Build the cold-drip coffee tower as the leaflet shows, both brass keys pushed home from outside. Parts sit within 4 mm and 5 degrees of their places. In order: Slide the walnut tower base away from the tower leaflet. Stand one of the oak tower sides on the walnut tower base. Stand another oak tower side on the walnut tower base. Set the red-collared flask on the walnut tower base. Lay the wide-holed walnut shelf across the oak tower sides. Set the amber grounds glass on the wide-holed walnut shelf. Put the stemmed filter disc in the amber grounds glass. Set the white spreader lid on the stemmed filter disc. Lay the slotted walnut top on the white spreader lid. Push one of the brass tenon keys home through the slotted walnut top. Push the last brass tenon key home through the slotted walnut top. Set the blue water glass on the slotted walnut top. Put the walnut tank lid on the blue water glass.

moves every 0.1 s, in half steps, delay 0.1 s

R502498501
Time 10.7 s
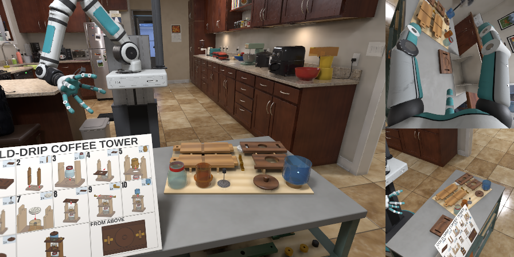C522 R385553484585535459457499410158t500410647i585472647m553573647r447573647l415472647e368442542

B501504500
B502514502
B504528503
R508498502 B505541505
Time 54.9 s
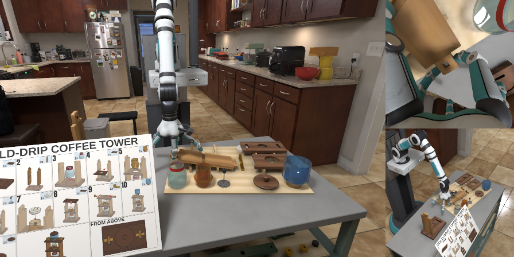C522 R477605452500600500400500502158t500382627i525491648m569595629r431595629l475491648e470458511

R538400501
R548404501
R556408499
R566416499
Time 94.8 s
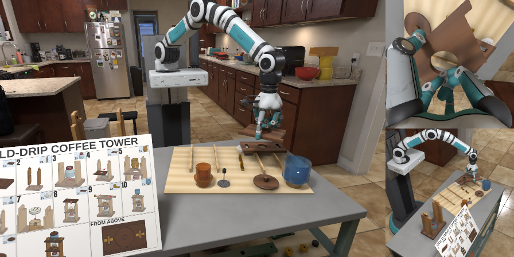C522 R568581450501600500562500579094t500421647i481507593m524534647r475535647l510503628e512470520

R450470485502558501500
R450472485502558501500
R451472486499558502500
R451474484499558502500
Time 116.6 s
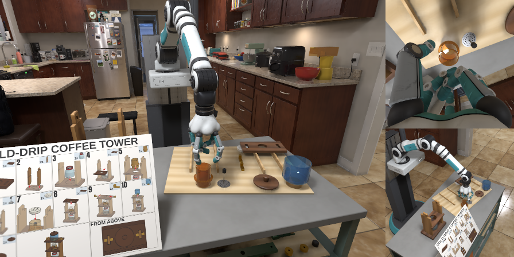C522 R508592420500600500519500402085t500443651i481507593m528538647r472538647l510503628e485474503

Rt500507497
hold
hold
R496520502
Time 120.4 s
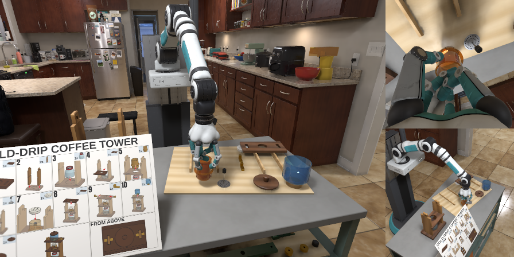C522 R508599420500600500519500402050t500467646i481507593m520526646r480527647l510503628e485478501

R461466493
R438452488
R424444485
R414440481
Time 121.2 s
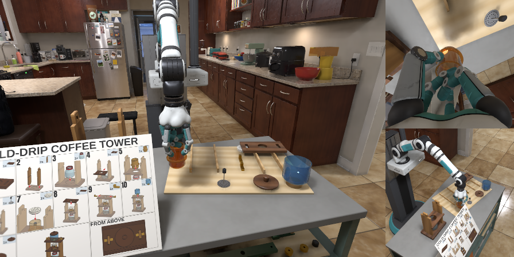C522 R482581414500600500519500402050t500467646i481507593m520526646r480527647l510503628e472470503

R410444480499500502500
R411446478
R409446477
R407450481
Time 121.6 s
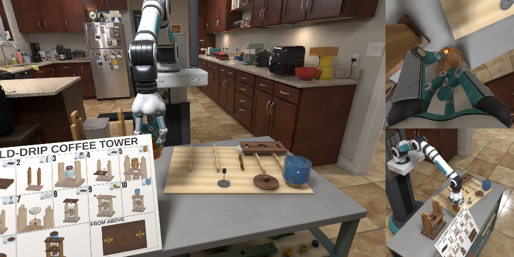C522 R463570409500600499519499402050t500467646i481507593m520526646r480527647l510503628e463468504

R405454484
R404464493497500501500
R401474503
R402488521
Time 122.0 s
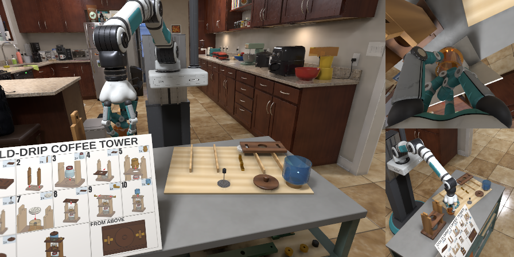C522 R443561405500600499519499402050t500467646i481507593m520526646r480527647l510503628e454469503

R407500538499500502500
R422510556
R439512565
R460518574
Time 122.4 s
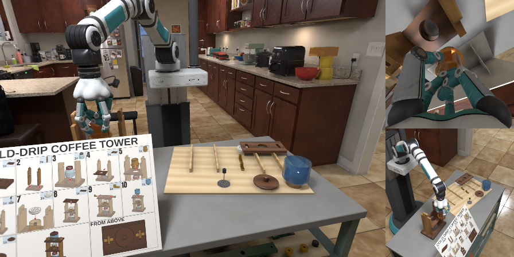C522 R424561412499600498519498402050t500467646i481507593m520526646r480527647l510503628e446465507

R479522575501500503500
R490524561
R495522540
R495514521
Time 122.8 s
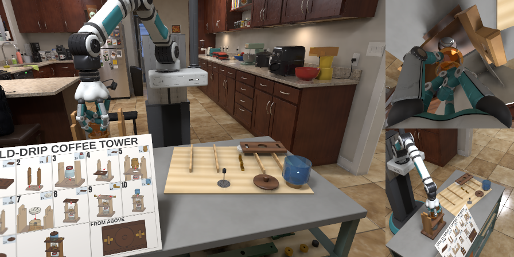C522 R418566426498600498519498402050t500467646i481507593m520526646r480527647l510503628e444456515

R498506511
hold
hold
hold
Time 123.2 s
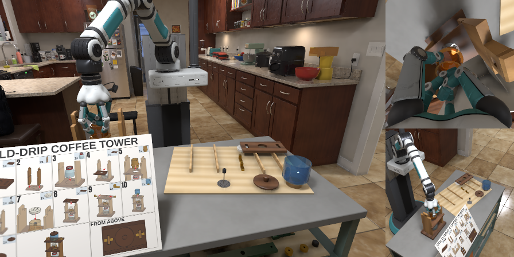C522 R417568429498600498519498402050t500467646i481507593m520526646r480527647l510503628e444456515

hold
hold
R503498502
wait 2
R501496503
hold
R501498503
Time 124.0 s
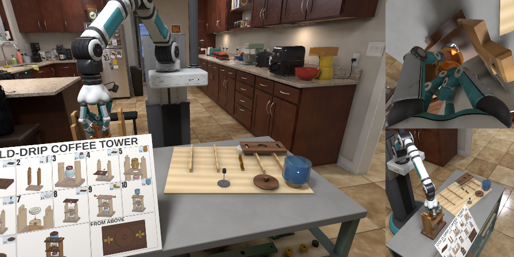C522 R417568429498600498519498402050t500467646i481507593m520526646r480527647l510503628e444456515

R502508504
R503520507
R503528507500502500500
R501530503
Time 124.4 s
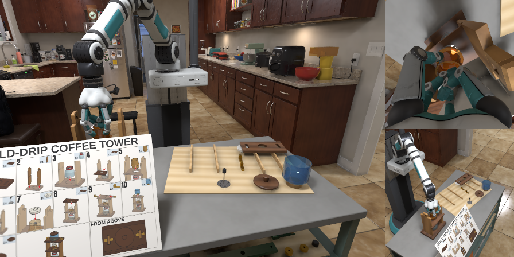C522 R418571429498600498519498402050t500467646i481507593m520526646r480527647l510503628e444456515

R501528503
R501526503
R499514504
R500502507
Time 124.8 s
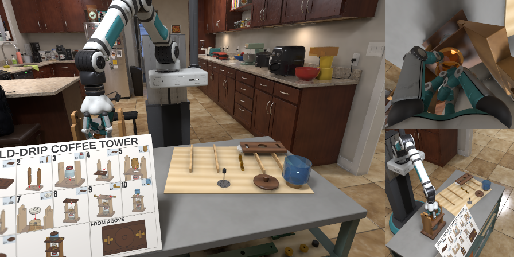C522 R418578429498600498518498402050t500467646i481507593m520526646r480527647l510503628e443459513

R499496509
hold
hold
hold
R502498501
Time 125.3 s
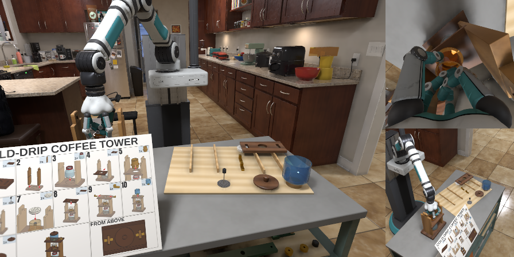C522 R418578430498600498518498402050t500467646i481507593m520526646r480527647l510503628e443459513

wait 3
Rt500485500m504506499r495507500
R499498502t500486500m503505499r496506499
Rt500486499m503505498
Rt500492500m506508500r495507500
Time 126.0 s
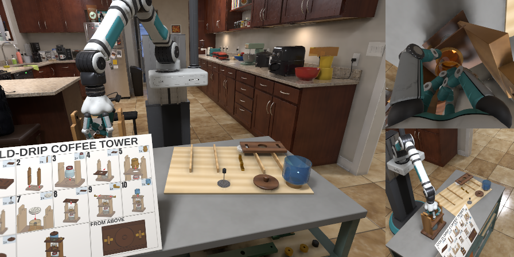C522 R418578430498600498518498402062t500457646i481507593m522529645r478530646l510503628e443459513

Rt500498501m507509501r494508500
Rm505508502r495506501
hold
hold
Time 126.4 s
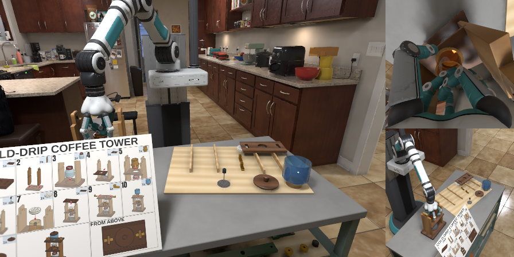C522 R418578430498600498518498402080t500451646i481507593m528538646r472538646l510503628e443459513

Rr500501500
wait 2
R501480503t500503500i536488551m498497500r502497500l469490518
R501460498t500506500i540487553m496494500r504494500
R503436485t500509500m494492500r506491500
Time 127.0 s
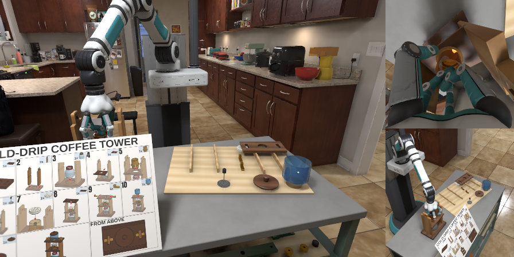C522 R418575430498600498518498402079t500453646i492503623m528538647r472538647l496498639e443458513

R506422470498500499500t500510500i520492514m494491500r507491500
R510412453489500502500t500511500m493491500r507491500
R515414442477500506500t500511500m493491500r507491500
R527424441461500508500t500511500m493491500r507490499
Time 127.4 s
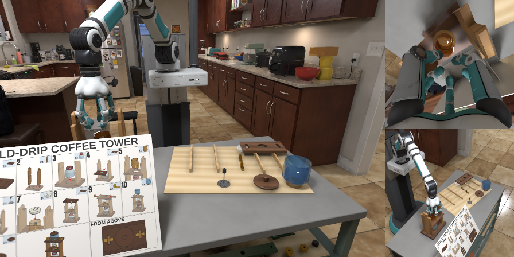C522 R419559422497600492518493402053t500466646i520494646m520528647r480528647l480493646e445455516

R541436446448500509500t500511500m493491499
R561450452443498510500t500505500m497495500r503495500
R578462456443498505500t500502500m499498500r501498500
R593478462450498500500t500504498i494502497m497495497r504495497l506502497
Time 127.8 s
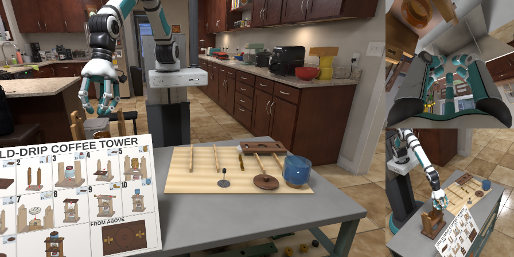C522 R429546409491590457521460411032t500477646i520493646m514519647r486519647l480493646e452446524

R603490468460498495500t500501500i501500500m499499500r501499500l500500501
R609502477475496490500t500502499i498501499m498498499r502498499l502501499
R609510484488496489500t500505498i493502497m495494497r505494497l507502497
R607520492495496489500t500510495i487504493m492488493r508488493l514504492
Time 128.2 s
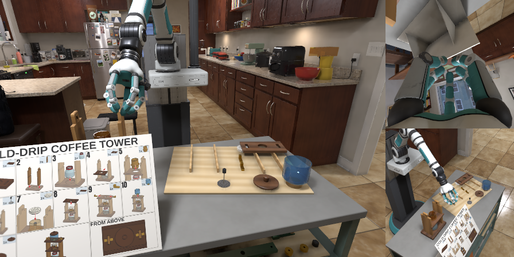C522 R451545402496577437520439423026t500479645i518494645m512517645r488517645l482494645e459442528

R608526498498494489500t500507496m493491494r507491494l511503494
R607532502499494487500t500495503i507498504m504505504r496505504l493498504
R605534505499496487500i512497506m506508506r494508506l488497506
R603542512503496488500i510497505
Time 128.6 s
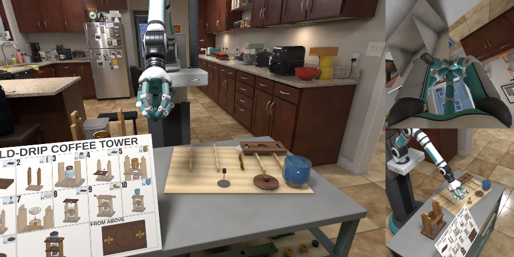C522 R475551401504577436517436425016t500482644i513495644m509513644r491512644l487495643e466444525

R600546517505496489500
R598548520511496491500m501501500r499501500
R594552522517496492500
R593556524527496496500
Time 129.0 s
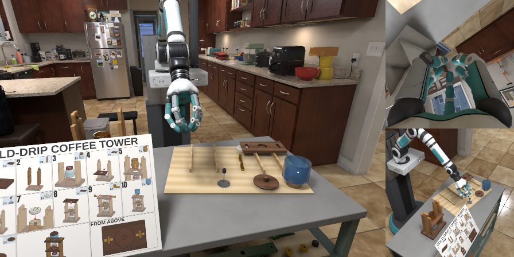C522 R496561404511580441515440421026t500479646i520493647m512517647r488517647l480493646e473448521

R588560528532496500500
R582564529539498502500
R577568533544498506500
R570574535548500511500
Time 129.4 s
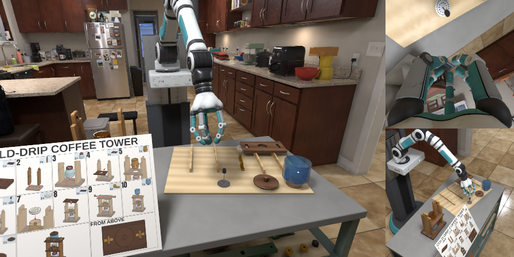C522 R515575410511592463516462409026t500479646i520493647m513517646r487517646l480493646e482457515

R560574536549500514500
R542564531540500512500
R522548525529500510500
R509526516518500505500
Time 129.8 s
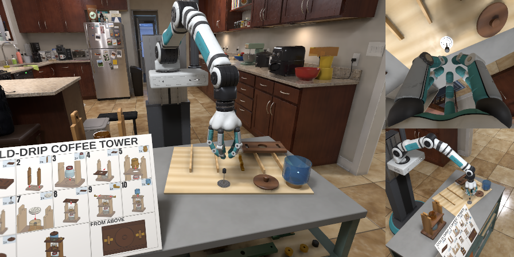C522 R526591418502600494518494402027t500479646i520493647m513517646r487517646l480493647e492475505

R502512508
R499502504
R498500503500500500500
hold
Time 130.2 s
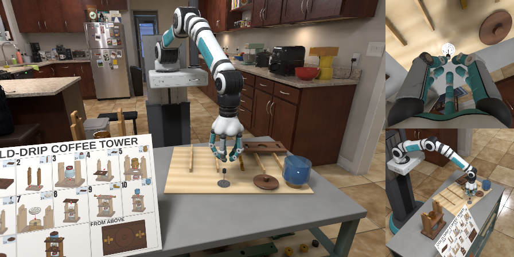C522 R527593420500600500518500402027t500479646i520493647m513517646r487517646l480493647e494481503

hold
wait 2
R494496501
hold
hold
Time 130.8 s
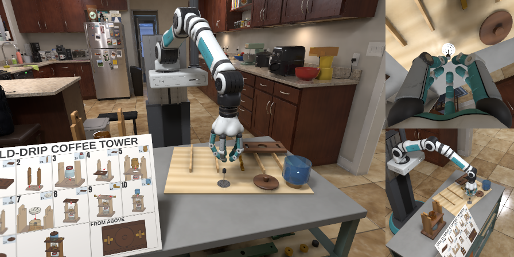C522 R527593420500600500518500402027t500479646i520493647m513517646r487517646l480493647e494481503

hold
R497516501
R494534501
R493544500
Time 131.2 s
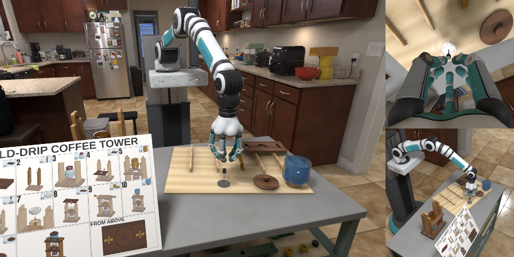C522 R527594419500600500518500402027t500479646i520493647m513517646r487517646l480493647e494482503

R494538498500498500500
R496536502
R498530503500500500500
R498518503
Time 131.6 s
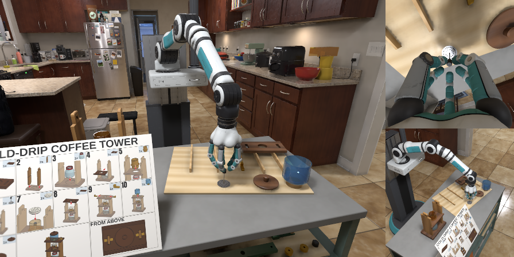C522 R526604419500600500519500402027t500479646i520493647m513517646r487517646l480493647e494488500

R497504501
hold
hold
R499500502t500501500i498501500m499499500r501499500l501500500
Rt500505500i495502500m497496500r503496500l505501500
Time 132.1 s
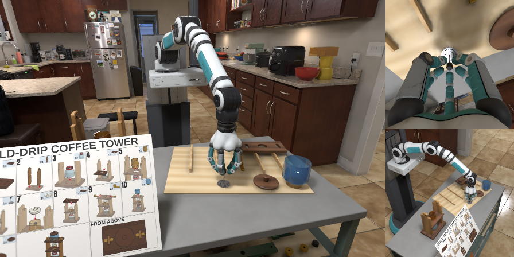C522 R526606419500600500519500402026t500479646i520493647m513517646r487517646l480493647e494489500

Rt500508500m495493500r505493500l508503500
Rt500505500i495502500m497496500r503496500l505502500
R496496502t500505500i495502500m497495500r503496500l505502500
Rt500501500i498501499m499498499r501499499l502501499
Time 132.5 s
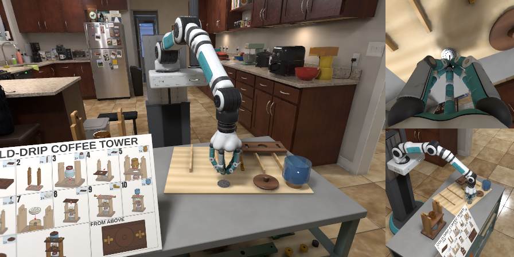C522 R526606419500600500519500402014t500486647i515495647m509512647r491512647l486495647e494490500

Rt500508495i488504492m492489492r508489492l513504492
Rt500514491i481506486m487483486r512483486l520506486
Ri482506488m488484487
R499496502t500514491i482506487m488483486r512483486l520507486
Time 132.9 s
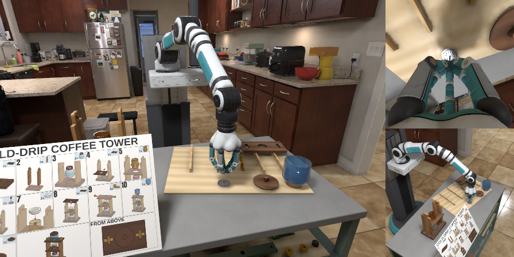C522 R526606419500600500519500402008t500488645i511496645m507510645r493510645l488496645e494489500

R499492502t500515490i480507486m487482485r513482485l521507485
R499488502t500516490i479507485m486482484r514481485l522508484
R497478501t500516489m486481483r514480483l523508483
R497470501t500517489i478507484m485480483l524508483
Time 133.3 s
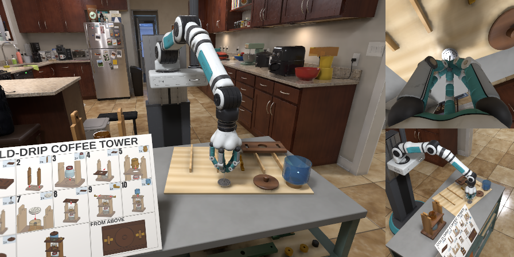C522 R526605419500600500519500402008t500488645i511496645m507509645r493510645l488496645e494489500

R497466501m485480482r515479482l524508482
R498470503t500518488i477508483m485479481l525508481
R498482503m484479481r515478481l525509481
Ri476508482m484478480r516478480l526509480
